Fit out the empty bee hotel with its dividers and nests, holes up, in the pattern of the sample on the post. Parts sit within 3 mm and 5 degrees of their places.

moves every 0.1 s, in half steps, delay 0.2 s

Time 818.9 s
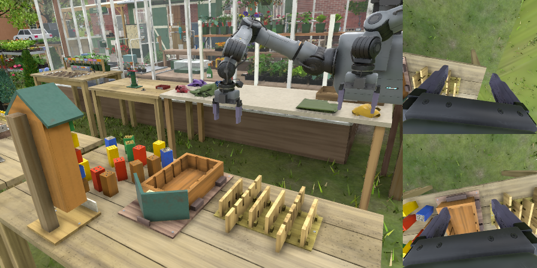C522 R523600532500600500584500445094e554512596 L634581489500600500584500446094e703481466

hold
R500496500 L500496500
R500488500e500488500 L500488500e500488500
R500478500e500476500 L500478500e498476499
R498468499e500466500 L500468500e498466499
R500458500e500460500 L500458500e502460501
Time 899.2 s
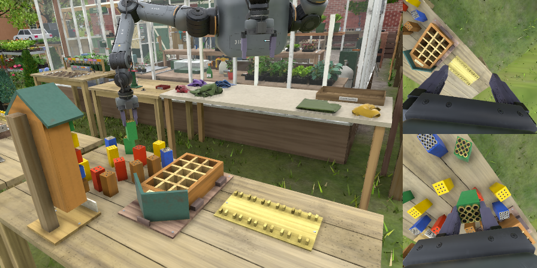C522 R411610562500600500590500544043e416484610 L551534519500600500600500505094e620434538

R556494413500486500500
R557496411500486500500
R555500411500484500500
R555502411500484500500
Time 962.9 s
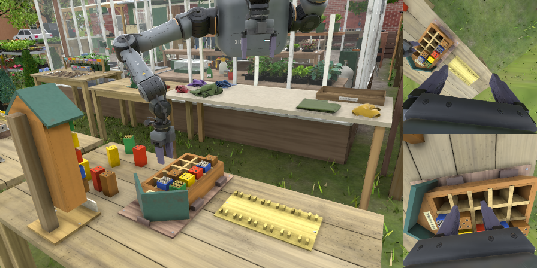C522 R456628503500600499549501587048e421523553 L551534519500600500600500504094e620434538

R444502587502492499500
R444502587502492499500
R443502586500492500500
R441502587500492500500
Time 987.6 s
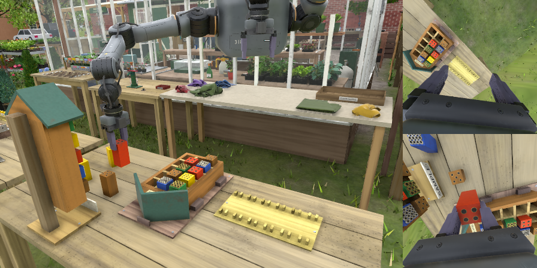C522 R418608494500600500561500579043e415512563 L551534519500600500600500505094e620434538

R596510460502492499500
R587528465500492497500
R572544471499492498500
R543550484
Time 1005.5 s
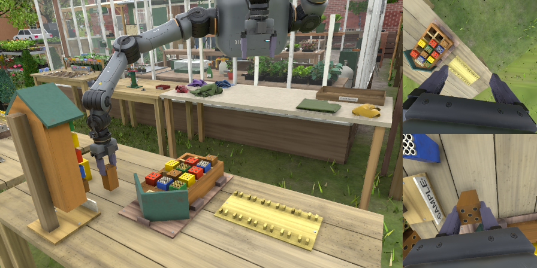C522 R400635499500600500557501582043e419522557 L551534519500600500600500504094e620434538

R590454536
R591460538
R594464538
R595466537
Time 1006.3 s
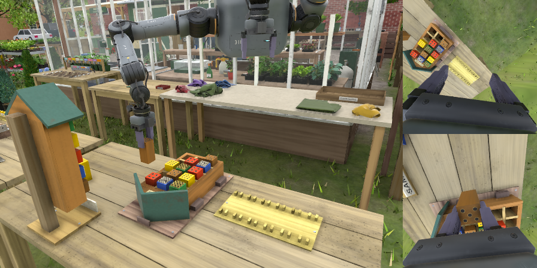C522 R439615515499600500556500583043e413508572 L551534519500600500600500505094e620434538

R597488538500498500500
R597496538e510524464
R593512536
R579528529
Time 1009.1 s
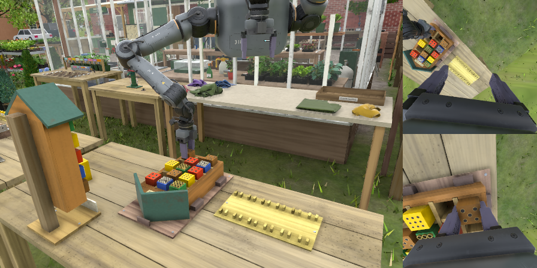C522 R478639530500600500554500584043e421529559 L551534519500600500600500505094e620434538

hold
R500500500
hold
hold
hold
R500500500500500500510
R500500500500500500505
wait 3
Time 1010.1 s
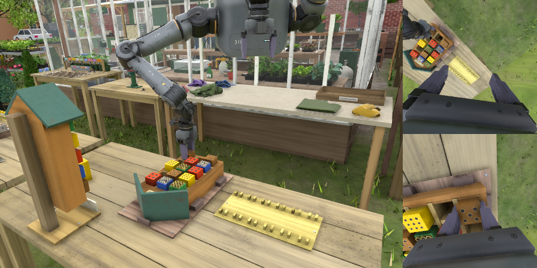C522 R478640530500600500554500584043e421530559 L551534519500600500600500505094e620434538

hold
R500498500
R500480500
R499458498
R499440498
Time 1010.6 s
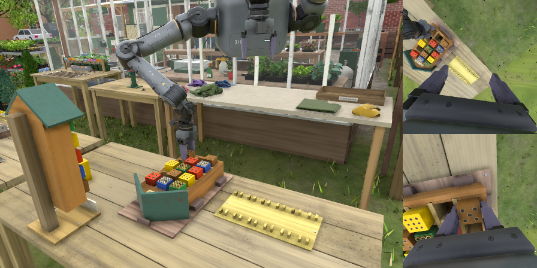C522 R478640531500600500554500584048e421530559 L551534519500600500600500505094e620434538

R500432500
R500440500
R500456500
R500476500
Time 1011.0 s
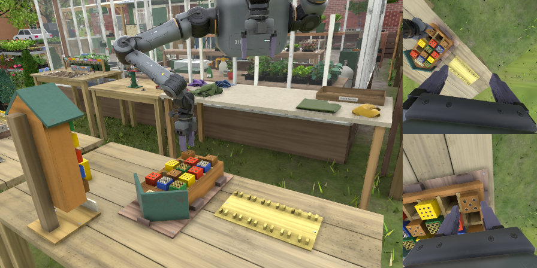C522 R478627530500600499554500584048e418524560 L551534519500600500600500505094e620434538

hold
R501500502
hold
hold
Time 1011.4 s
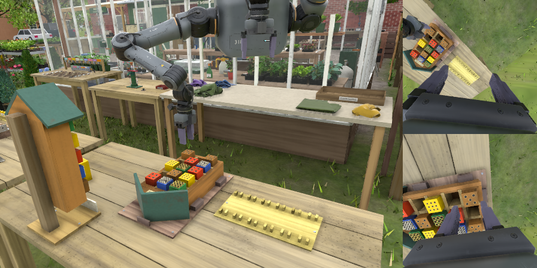C522 R478621530500600500554500584048e418522561 L551534519500600500600500505094e620434538

B497497504
B489491513
B481484523
B473477533
B466470542
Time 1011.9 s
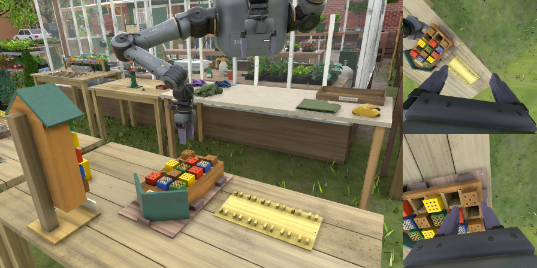C522 R478621531500600500552500585048e417522560 L551534520500600500600500506094e620434541

B461465549
B457461554
B454459558
B453458560
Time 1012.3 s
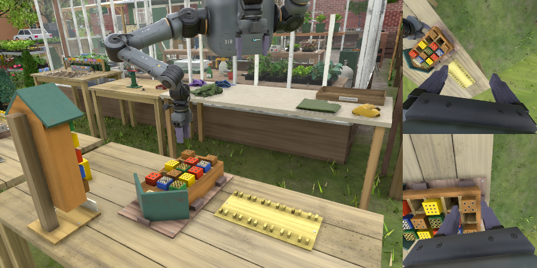C522 R473621535500600500541500591048e409522556 L547534534500600500598500519094e613434563

B453457559
B455459557
B458462553
B462466548
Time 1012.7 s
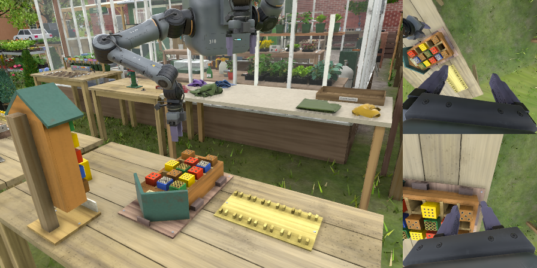C522 R466621540500600500524500597048e399522549 L538534552500600500593500536094e598434593

B468472540
B475479531
B483485521
B491492511
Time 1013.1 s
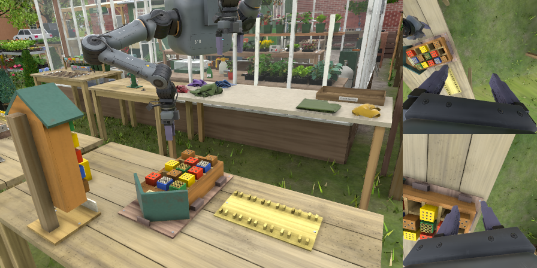C522 R458621543500600500509500600048e391522542 L528534566500600500587500550094e581434616

hold
hold
hold
hold
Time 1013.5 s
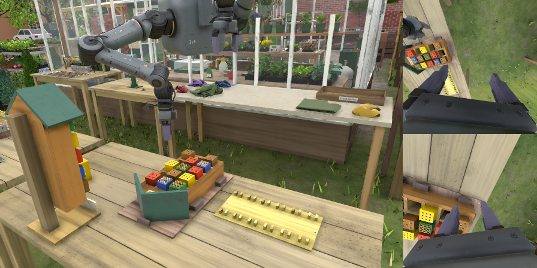C522 R456621544500600500505500600048e389522540 L525534570500600500584500554094e576434621

hold
R477500497500506500520
R451498495500512500500
R424500495500516500500
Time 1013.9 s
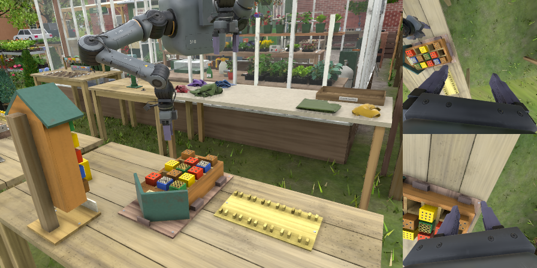C522 R456621544500600500506500600048e389522540 L526534569500600500585500553094e576434621

R410504493500520500500
R402506493500522500500
R400506491500522500500
R398506491500524500500
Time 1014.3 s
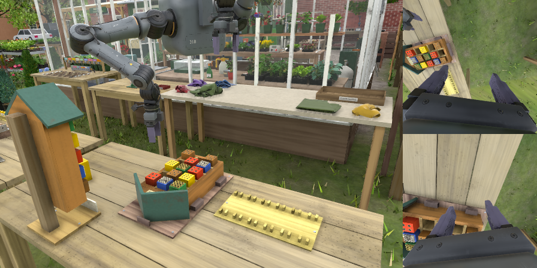C522 R439622542500600500519500598068e379511548 L526534569500600500585500553094e576434621

R400508493500524500500
R400508493500522500500
R400508491500522500500
R400508491500524500500
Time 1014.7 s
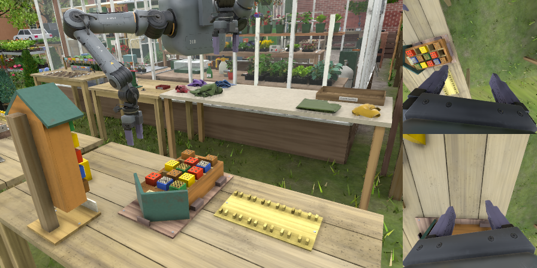C522 R416623541500600500537500593068e372497557 L526534569500600500585500553094e576434621

R398508493500524500500e491474524
R400508493500524500500e490480526
R401508491500522500500e496486513
R400508491500522500500e499490506
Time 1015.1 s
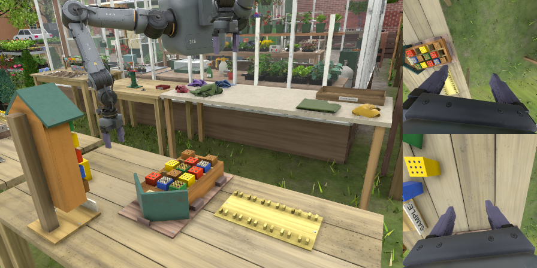C522 R393625539500600500553500585068e370489563 L526534569500600500585500553094e576434621

R400510491500524500500e499496504
R400510495500524500500
R400510493498522500500
R400512491500522500500
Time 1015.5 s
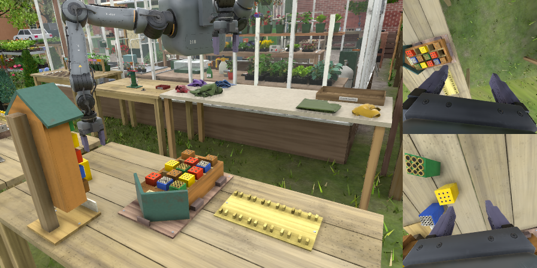C522 R371627537500600501567499574068e369487565 L526534569500600500585500553094e576435621

R402512493500524500500
R404512492500522502500
R408512494500520502500
R428512495500516500500
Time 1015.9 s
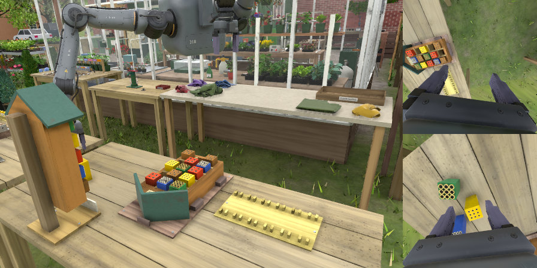C522 R348630535501600500579499561068e369491563 L526534569500600500585500553094e576434621

R453510497500508500500
R477506497
hold
hold
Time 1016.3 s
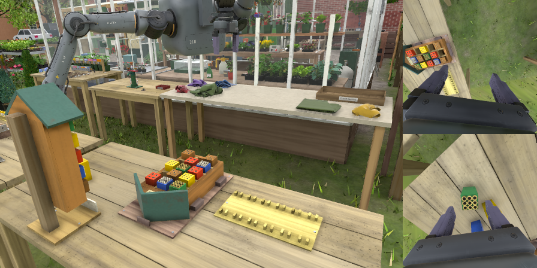C522 R334632534501600501585499553068e370498560 L526534569500600500585500553094e576434621

hold
R500500500
R500504500500504500500
R502524502498514500500
R507544503498520500500
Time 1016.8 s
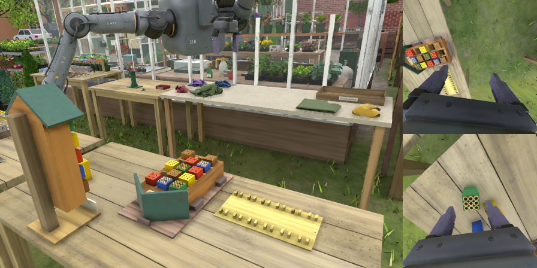C522 R334632534500600500585499553068e370498560 L526534569500600500585500553094e576434621

R507556503500514502500
R500552500
R500530500
hold
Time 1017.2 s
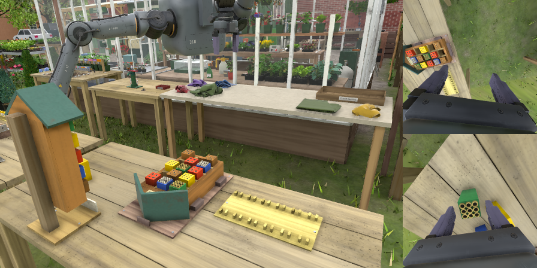C522 R335642534500600500590500543068e372506557 L526534569500600500585500553094e576434621

hold
R500500500
R500500500500500498460
R500500500500500500460
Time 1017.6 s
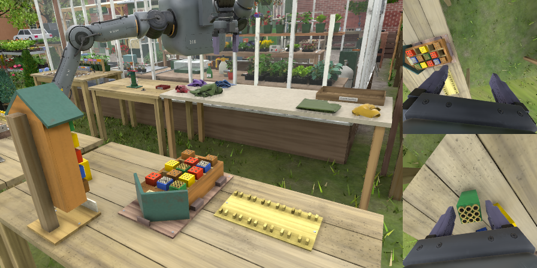C522 R335644534499600500590501543068e373510555 L526534569500600500585500553094e576434621

R500500500500500500460
hold
R498500500500500500460
R500500500500500500490
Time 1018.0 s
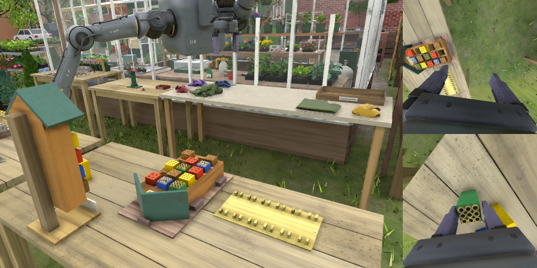C522 R335644534500600500590500543047e373510555 L526534569500600500585500553094e576434621

R500496500500500500490
R500476500500500500490
R500448498
R498420498
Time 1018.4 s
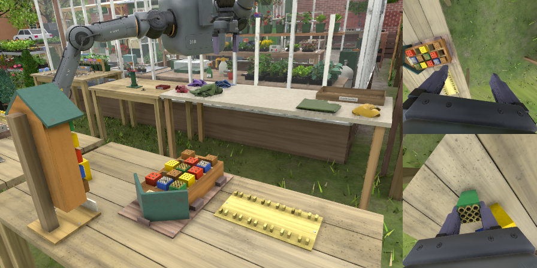C522 R335644535500600500590500543043e373510555 L526534569500600500585500553094e576434621

R504406499
R524406498500496500500e483414549
R548416497500492500500
R574434495502492498500
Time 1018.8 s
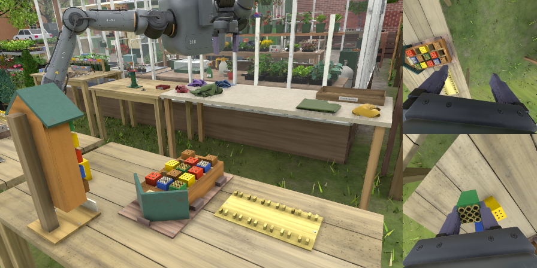C522 R336625534499600500590501544043e369494562 L526534569500600500585500553094e576434621

R590452494502490498500
R600464493500490500500
R602470493500490500500
R604474490500490498500
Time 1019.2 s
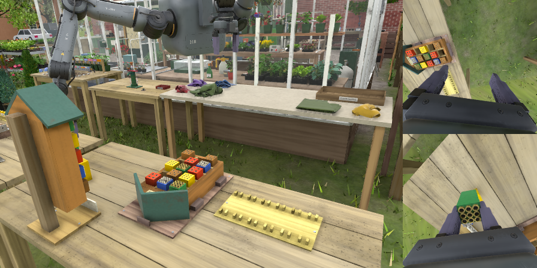C522 R353612533500600500587501550043e368479571 L526534569500600500585500553094e576434621

R602478491500490498500
R604480492502490500500
R604482492502490500500
R604484492500490500500
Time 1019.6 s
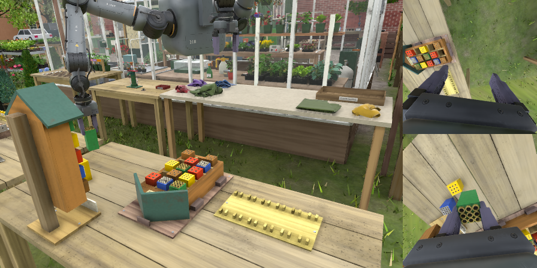C522 R376606531500600500582501557043e369474573 L526534569500600500585500553094e576434621

R606486492500490498500
R606488492500490498500
R606490492500490500500
R606492492500490500500
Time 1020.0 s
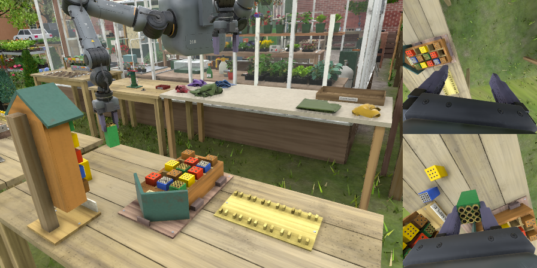C522 R400603529500600500578500563043e370476569 L526534569500600500585500553094e576434621

R606494492500490500500
R606496492502490500500
R608498492502490500500
R606500492500490500500
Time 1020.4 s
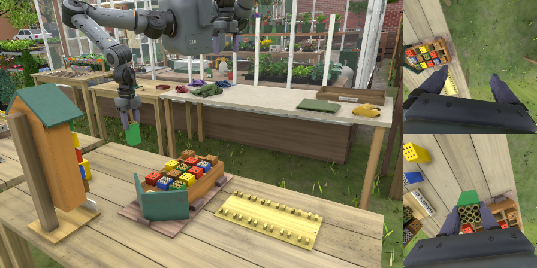C522 R424601528500600500572501569043e371487560 L526534569500600500585500553094e576434621

R606502492500490500500
R606504492500490500500e561596438
R606508492500490500500e575578436
R602512491500490500500e581546435
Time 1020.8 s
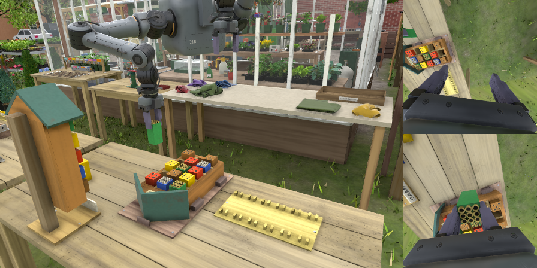C522 R447601526500600500567500574043e379508547 L526534569500600500585500553094e576434621

R598514493500490500500e587522436
R596520494500492500500e590512442
R598528493500492500500e595508447
R592542494500490498500e594502455
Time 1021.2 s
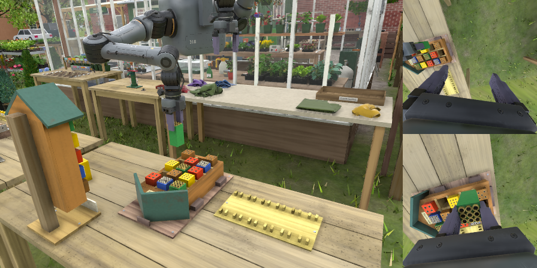C522 R470604524500600500561500579043e398520532 L526534569500600500585500553094e576434621

R578556494500490498500e586502467
R548558495500494500500e558506481
R522550499500496500500
R504530499
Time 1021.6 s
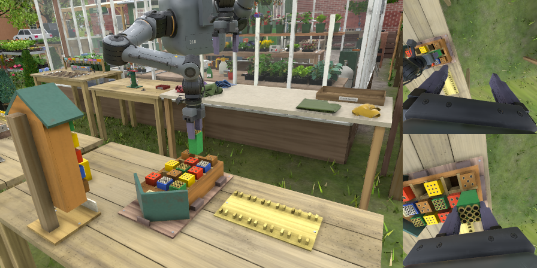C522 R489614523500600500555500583043e419521522 L526534569500600500585500553094e576434621

R500510500
hold
hold
R498510500500500498500
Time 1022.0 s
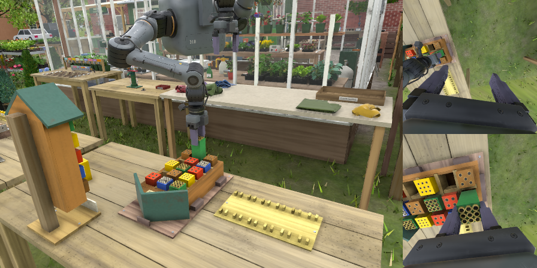C522 R490620522500600500554500584043e423524522 L526534569500600500585500553094e576434621

R498518500
R500520500
R502518500
R500520500
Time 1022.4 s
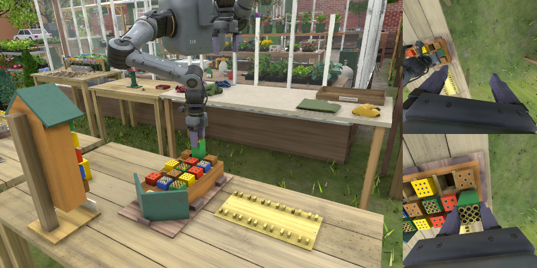C522 R490623523501600500554499584043e422525522 L526534569500600500585500553094e576434621

R498522502
R500522500
R500522500
R500524500
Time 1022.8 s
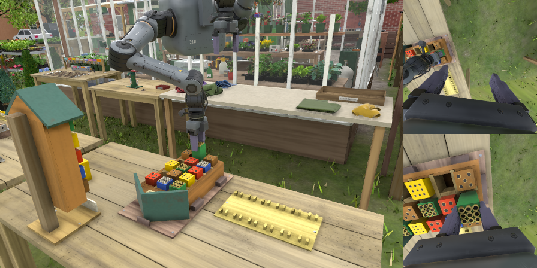C522 R490627523501600500554500584043e423527523 L526534569500600500585500553094e576434621

R500524500
R500524500
R500524500
R500524500
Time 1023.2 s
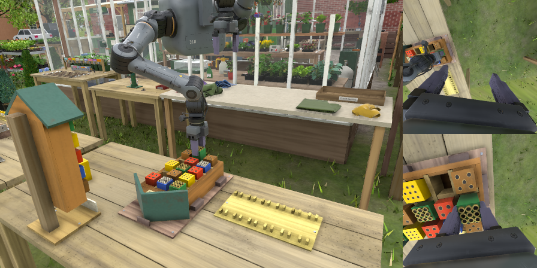C522 R490633523501600500554500584043e424529523 L526534569500600500585500553094e576434621

R502522500
R500522500
R500518500
R500510500
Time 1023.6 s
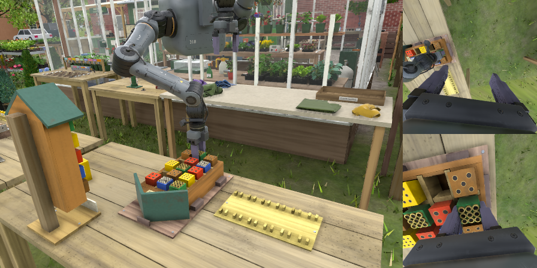C522 R490638523501600500554500584043e426532524 L526534569500600500585500553094e576434621

hold
hold
hold
R500502500500500500510
R500502500500500500505
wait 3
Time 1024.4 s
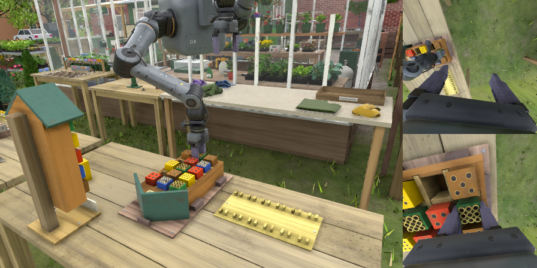C522 R490640523500600500554500584043e426533524 L526534569500600500585500553094e576434621

hold
R500478500
R500442500e486466490
R480432503500502500500
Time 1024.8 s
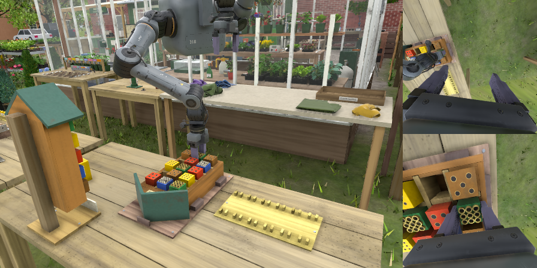C522 R490640523500600500554500584048e426533524 L526534569500600500585500553094e576434621

R443456513500504500500
R413482523500504500500
R401494525500504500500
R398500522500506500500
